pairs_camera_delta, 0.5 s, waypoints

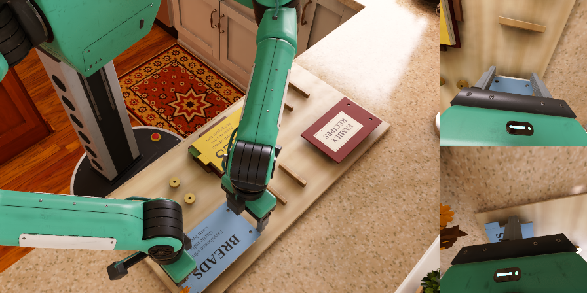R -96 251 798, -1 59 81, -68 -59 43, 0. L 58 149 871, 1 57 82, 69 59 -42, 78. Base. Camera 1751, 0 -58 -82

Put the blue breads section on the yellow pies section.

R: position x=+5 y=-62 z=-40 rotation rx=+0.2 ry=+0.1 rz=-0.8 | L: position x=-1 y=-57 z=-43 rotation rx=-0.6 ry=-0.2 rz=+0.7 grip=-1 | base forward=+0 left=+0 turn_left=+0.0
